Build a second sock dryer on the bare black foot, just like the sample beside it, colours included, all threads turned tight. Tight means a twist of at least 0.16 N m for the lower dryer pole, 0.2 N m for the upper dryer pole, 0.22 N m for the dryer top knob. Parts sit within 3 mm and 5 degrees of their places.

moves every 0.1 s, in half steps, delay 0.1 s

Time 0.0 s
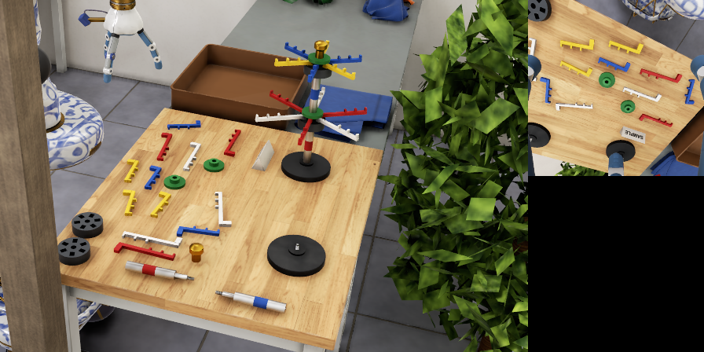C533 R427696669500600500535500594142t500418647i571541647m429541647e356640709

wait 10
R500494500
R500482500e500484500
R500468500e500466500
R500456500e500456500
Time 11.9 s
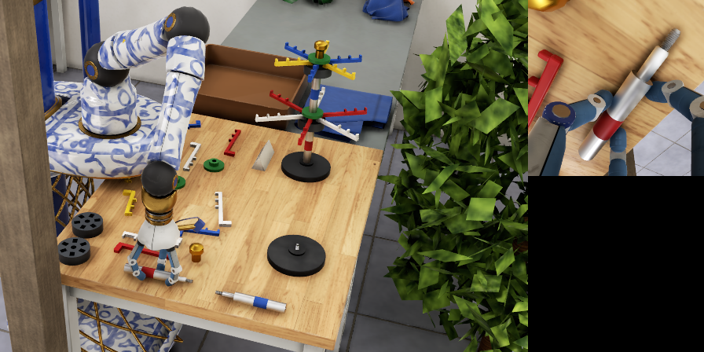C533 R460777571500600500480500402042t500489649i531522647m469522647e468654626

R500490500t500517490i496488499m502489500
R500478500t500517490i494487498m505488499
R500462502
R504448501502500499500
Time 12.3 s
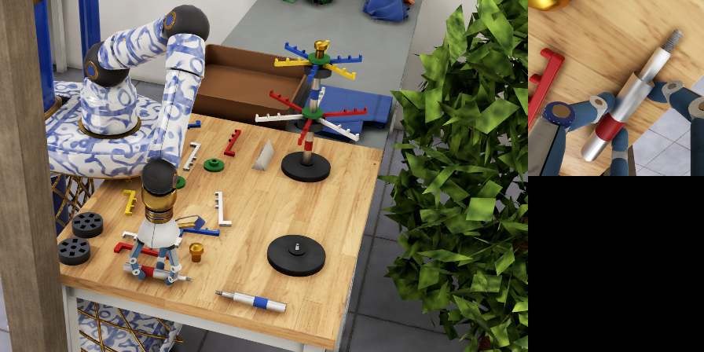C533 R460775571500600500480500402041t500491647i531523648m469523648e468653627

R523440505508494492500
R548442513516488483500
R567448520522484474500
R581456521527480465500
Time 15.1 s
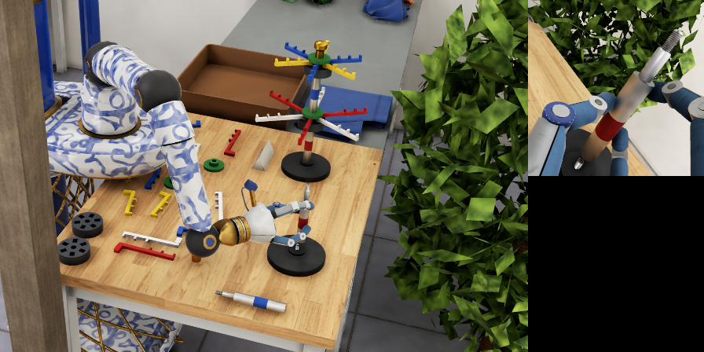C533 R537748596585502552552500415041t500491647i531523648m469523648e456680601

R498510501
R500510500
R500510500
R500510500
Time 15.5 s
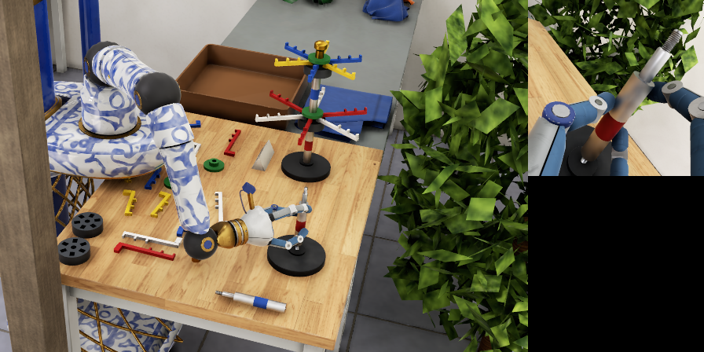C533 R537750596585502552552501415041t500491647i531523648m469523648e455682601

R500510500
R500512500
R500514500
hold
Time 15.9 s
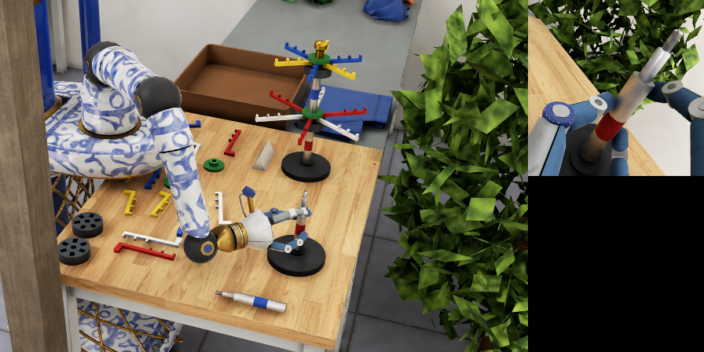C533 R537753596585502552552501415041t500491647i531523648m469523648e456684600

R502504500
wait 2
Rt500495499i508505500m492505500
Ri509505501m491505501
Rt500495499i510506501m490505501
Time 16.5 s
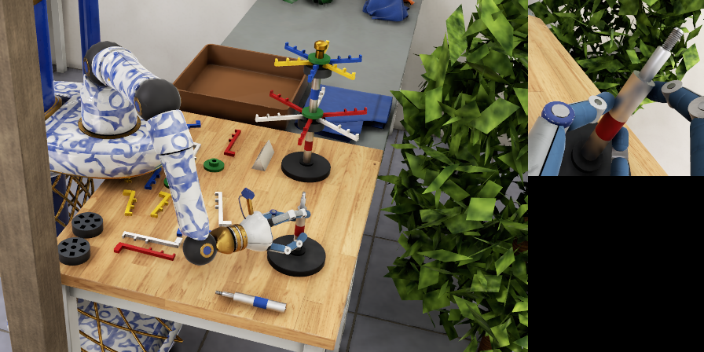C533 R536753596585502552552500415042t500490647i532522648m470523648e456685600

Rt500495499i508504500m492504500
Rt500495498i502500499m497499499
Rt500493499i500497498m499497498
Rt500491501i499496499m500496499
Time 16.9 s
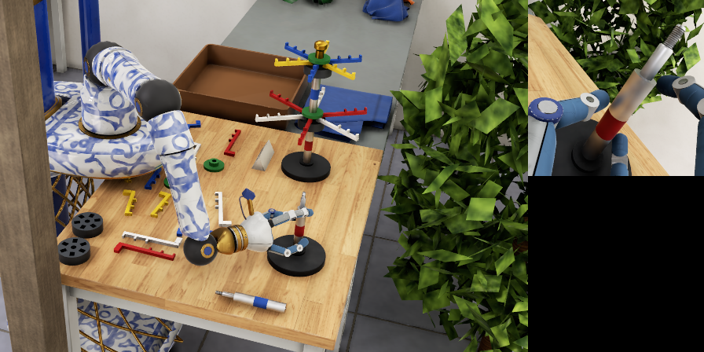C533 R537754596585502552552501415061t500483645i542528648m460528648e456685600

Rt500489502m500497499
Rt500488502
Rt500491501
Rm500498500
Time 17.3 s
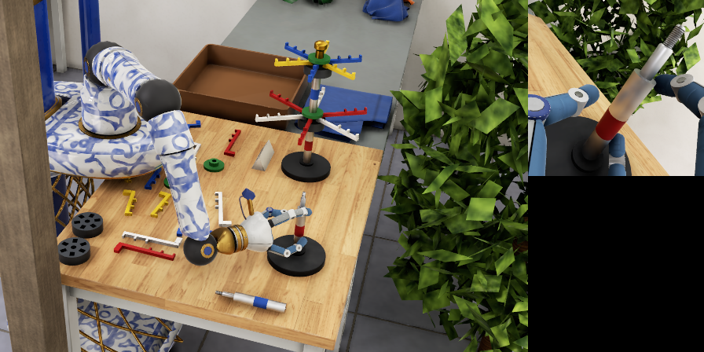C533 R537754596585502552552501415066t500471646i541524647m460524647e456685600

Rm499498500
R498500500t500492497i498498500m502498500
R490500491t500497492i493495494m507495494
R476498480t500502488i490494489m510494489
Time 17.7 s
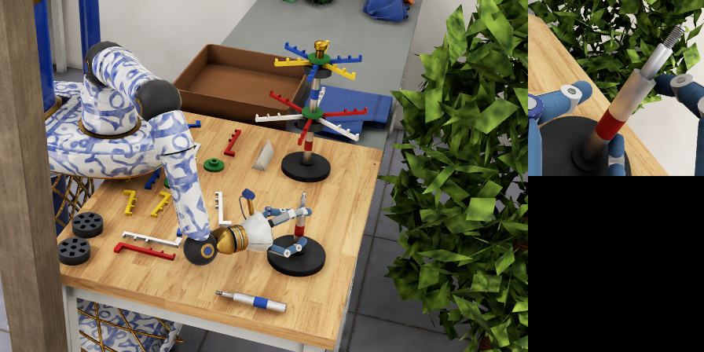C533 R537754596585502552552501415070t500465646i540524647m460524647e456685600

R454490469t500508489i489494487m510493488
R441478462498498500500t500509493i490495491m509494491
R448456465486490499500i492495495m508495495
R465438473469478499500i497498498m503498498
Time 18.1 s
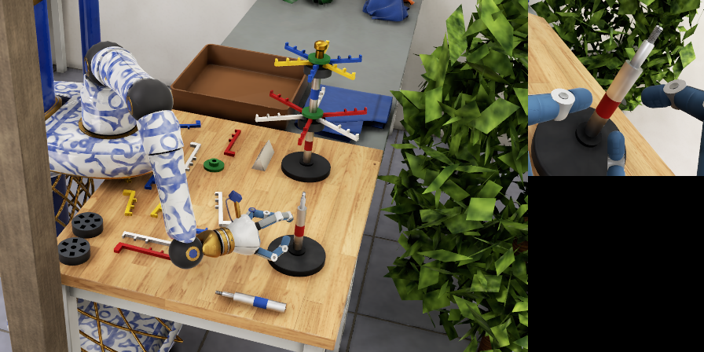C533 R528752590585503552552500415047t500469634i528516635m472516635e451683598

R485430486453466497500t500502499i497498499m503499499
R499434494444458495500t500496503i496498498m504498498
R509442498440452492500t500497502i492495496m509495496
R514448503441450490500t500499500i499500500m501499500
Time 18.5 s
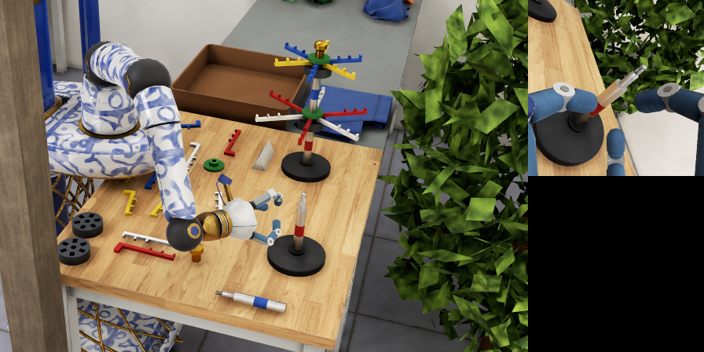C533 R522738586572521566570474433038t500472633i523513632m477514633e451673601

R515454506443450489500t500504498i502501501e538480531
R517456506445448489500m496502502
R521462509445448489500i502501501
R521470509447446488500
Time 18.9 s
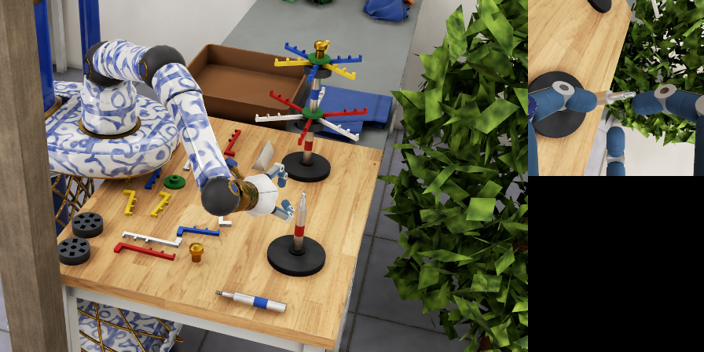C533 R525729588547548574583448481035t500473633i522513632m478512632e459668607

R520472511450444486500
R520476513450444486500
R520482513452444487500
R520488513454442487500
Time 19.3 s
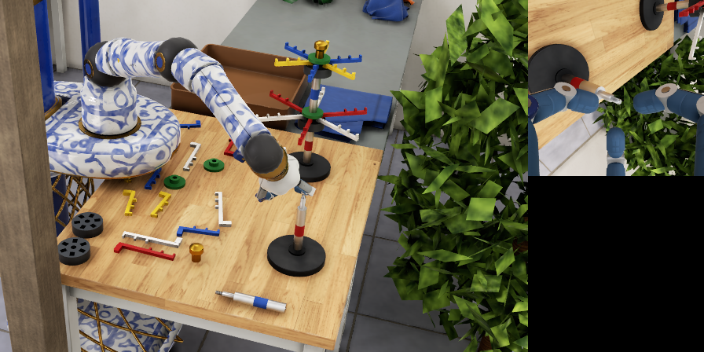C533 R528724590524573564574444537035t500474633i522513632m477513632e466665614

R522492513454440487500
R521494515453440489500
R521498517455440492500
R521504517455438492500
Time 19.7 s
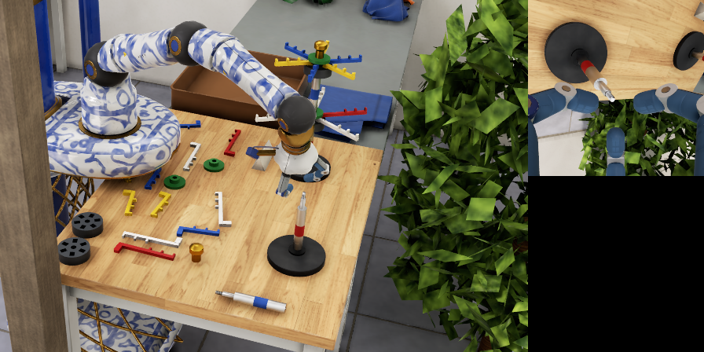C533 R533722592507591542542459581035t500474633i522513632m477513632e471659624

R521514515454438494500
R519520517458440494500
R515530514466452496500e508470555
R510534511476468498500e509482541
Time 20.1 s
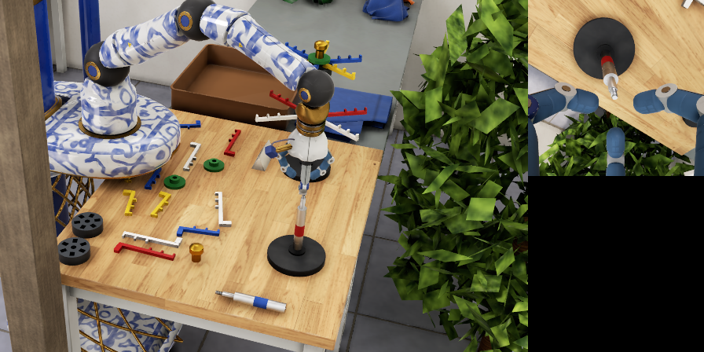C533 R537725595500599512497488599035t500474633i522513632m477513632e474650637

R505524505488484499500e505492522
R502508500496496499500e501498506
R498500500
hold
